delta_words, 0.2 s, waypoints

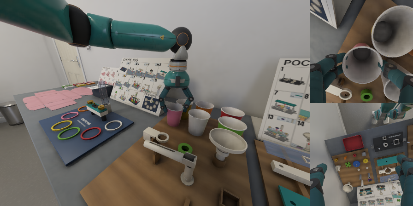R 358 -101 -207, 0 100 0, -70 0 72, 126, tips 0 -75 146, 12 74 147, -12 74 147. L 78 189 372, 0 100 0, 99 0 -11, 57, tips 0 40 145, 12 -34 146, -12 -34 146. Base. Head 46 24. Camera 270, 0 41 91, 100 0 0

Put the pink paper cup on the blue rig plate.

Ri500500500m500500500 L right 0 close 15t500498500i500503500m500502500
